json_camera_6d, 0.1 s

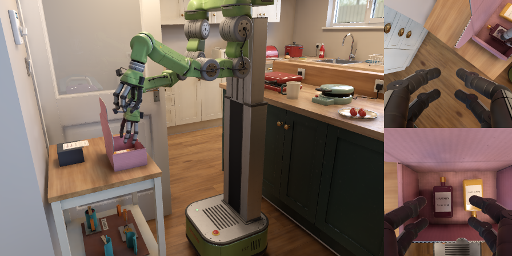R -304 48 1353, -22 95 20, -43 -28 86, 62, tips 19 -39 147, 18 39 147, -18 39 147, -18 -40 147. L -258 -77 1111, -29 95 12, 48 4 88, 21, tips 19 19 146, 18 -19 147, -18 -19 147, -18 19 147. Base. Camera 1394, -3 -94 -33
{"right": {"position": [-0.304, 0.048, 1.353], "rotation": [-0.875, -0.109, -0.471, -0.428, -0.279, 0.860], "gripper": 0.062, "thumb": [0.019, -0.039, 0.147], "index": [0.018, 0.039, 0.147], "middle": [-0.018, 0.039, 0.147], "ring": [-0.018, -0.040, 0.147]}, "left": {"position": [-0.258, -0.077, 1.111], "rotation": [-0.827, -0.314, 0.467, 0.481, 0.036, 0.876], "gripper": 0.021, "thumb": [0.019, 0.019, 0.146], "index": [0.018, -0.019, 0.147], "middle": [-0.018, -0.019, 0.147], "ring": [-0.018, 0.019, 0.147]}, "base": [0.000, 0.000, 0.000]}

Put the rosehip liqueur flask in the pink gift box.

{"right": {"position": [-0.314, 0.007, 1.381], "rotation": [-0.858, -0.125, -0.499, -0.452, -0.281, 0.847], "gripper": 0.062, "thumb": [0.019, -0.039, 0.147], "index": [0.018, 0.039, 0.147], "middle": [-0.018, 0.039, 0.147], "ring": [-0.018, -0.039, 0.147]}, "left": {"position": [-0.258, -0.078, 1.112], "rotation": [-0.827, -0.312, 0.467, 0.480, 0.039, 0.876], "gripper": 0.022, "thumb": [0.019, 0.019, 0.146], "index": [0.018, -0.019, 0.147], "middle": [-0.018, -0.019, 0.147], "ring": [-0.018, 0.019, 0.147]}, "base": [0.000, 0.000, 0.000]}
